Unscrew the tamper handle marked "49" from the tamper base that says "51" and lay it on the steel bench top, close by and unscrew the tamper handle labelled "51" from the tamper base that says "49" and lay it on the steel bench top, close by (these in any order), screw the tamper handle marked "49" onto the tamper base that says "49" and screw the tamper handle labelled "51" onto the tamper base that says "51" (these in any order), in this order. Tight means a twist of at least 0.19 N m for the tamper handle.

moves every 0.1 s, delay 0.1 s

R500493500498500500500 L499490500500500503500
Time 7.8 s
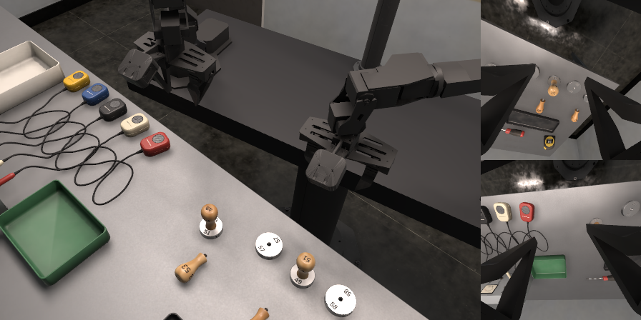C550 R471627397500600501584501446066 L541643358501600500584499446066

L500492502509501501500
R500493500498500500490 L502493505523502499500
R508497492495496498500 L505495507536502497500
R521504479491491496500 L508499508545500496500
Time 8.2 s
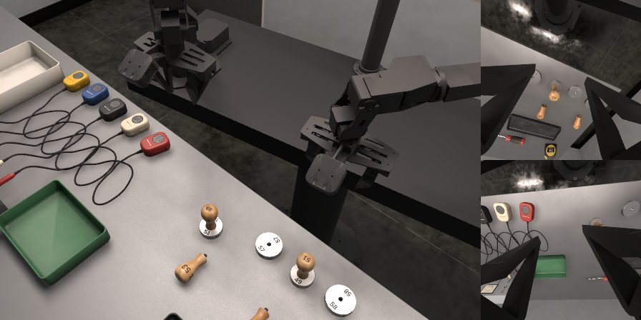C550 R471627397500600501584500446056 L542643360504598518583507444066

R533512465486484495500 L508499509548497497500
R541519455483480495500 L507497509549493498500
R546522449481478495500 L507497510549489500500
R549522446480478495500 L506496509548484501500
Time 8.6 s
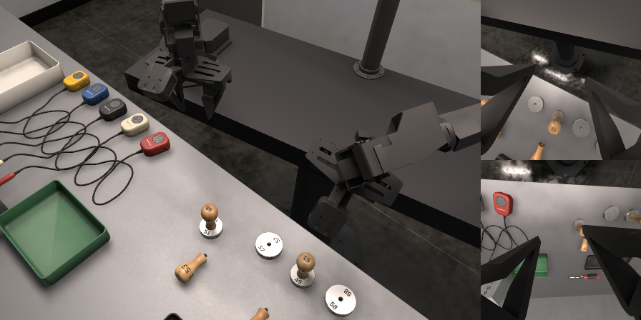C550 R481633386506599487593490463056 L544643363505577563586529458066

R550522446480478496500 L505491509546480503500
R551521447479479497500 L506484508543476505500
R551520447478479498500 L505482507541471506500
R552521446478479499500 L505483506538467505500
